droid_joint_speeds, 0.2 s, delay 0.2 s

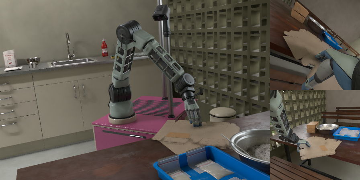R joints -49 29 31 114 87 -38 -60, 507 537 11, 7 13 -99, 84 52 13, 81, tips 14 -6 105, 18 89 104, 3 90 105, -11 90 102, -24 88 86. Camera 1699 931 478, -83 -51 -22, -50 86 -8

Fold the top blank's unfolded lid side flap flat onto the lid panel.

[0.00, 0.00, 0.00, 0.00, 0.00, 0.00, 0.00, 0.21, 0.000, 0.015, 0.002, 0.000, 0.000, 0.000, 0.000, 0.000, 0.000, 0.000, 0.000, 0.000, 0.000, 0.000, 0.000]
